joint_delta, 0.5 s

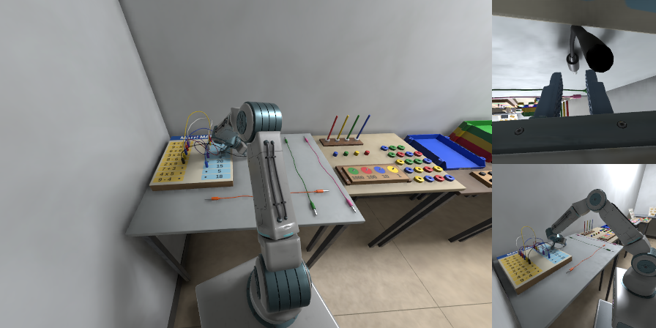R joints 15 42 19 91 -68 70 -54, 627 -191 34, 1 -75 -66, 100 2 0, 26. Torso joints 371. Base. Head -23 43. Camera 0 117 588, 67 -29 -68, -39 -92 0

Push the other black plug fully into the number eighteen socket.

R497514494505492489517500 B500500500
